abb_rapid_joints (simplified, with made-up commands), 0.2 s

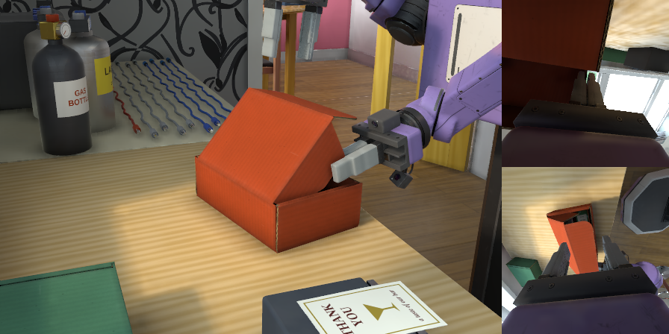R joints 132 37 70 99 -29 -107 1, 494 -129 967, 14 0 -99, -99 0 -14, 62. L joints 115 18 50 125 -130 -102 160, 536 48 829, 97 -2 -24, 3 100 2, 6. Torso joints 570. Base. Camera 1050 607 1119, -51 -78 -36, -84 55 0
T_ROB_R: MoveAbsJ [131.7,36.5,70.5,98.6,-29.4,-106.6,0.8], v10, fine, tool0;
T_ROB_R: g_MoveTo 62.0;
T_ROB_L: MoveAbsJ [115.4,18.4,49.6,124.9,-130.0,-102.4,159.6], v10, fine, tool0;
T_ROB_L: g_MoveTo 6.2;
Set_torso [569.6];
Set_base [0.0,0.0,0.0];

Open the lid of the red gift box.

T_ROB_L: MoveAbsJ [115.5,18.4,49.8,124.8,-129.4,-102.3,159.3], v10, fine, tool0;
T_ROB_L: g_MoveTo 0.0;
